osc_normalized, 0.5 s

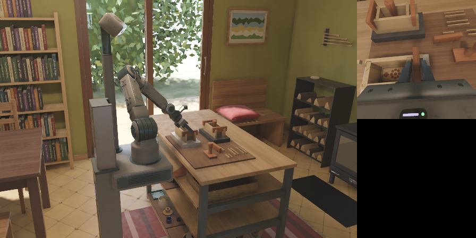R 445 358 125, 69 1 -72, 1 -100 -1, 25. Base. Camera -319 -1431 863, 34 88 -32, 94 -35 1

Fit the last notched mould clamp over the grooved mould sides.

[0.130, -0.136, 0.127, 0.013, 0.106, -0.364, 0.23, 0.000, 0.000, 0.000]
